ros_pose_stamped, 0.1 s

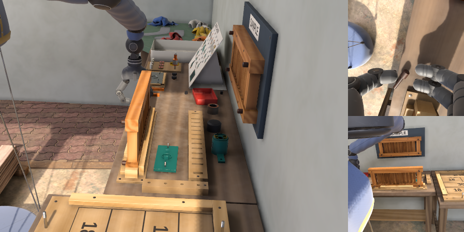R 674 190 6, 0 0 -100, 98 19 0, 29, tips 0 -27 158, 15 26 160, -15 25 160. Base. Camera 909 -1468 698, -3 91 -41, 100 5 4
pose: {position: {x: 0.6739, y: 0.1895, z: 0.0058}, orientation: {x: -0.636, y: -0.771, z: 0.000, w: 0.001}}
gripper: {position: 0.0292}
thumb: {thumb_x: 0.0000, thumb_y: -0.0266, thumb_z: 0.1585}
index: {index_x: 0.0152, index_y: 0.0256, index_z: 0.1604}
middle: {middle_x: -0.0152, middle_y: 0.0245, middle_z: 0.1600}
base: {forward: 0.0000, left: 0.0000, turn_left: 0.000}

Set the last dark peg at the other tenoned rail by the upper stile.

pose: {position: {x: 0.6742, y: 0.1893, z: -0.0053}, orientation: {x: -0.634, y: -0.773, z: -0.001, w: -0.003}}
gripper: {position: 0.0294}
thumb: {thumb_x: 0.0000, thumb_y: -0.0264, thumb_z: 0.1584}
index: {index_x: 0.0152, index_y: 0.0251, index_z: 0.1600}
middle: {middle_x: -0.0152, middle_y: 0.0243, middle_z: 0.1596}
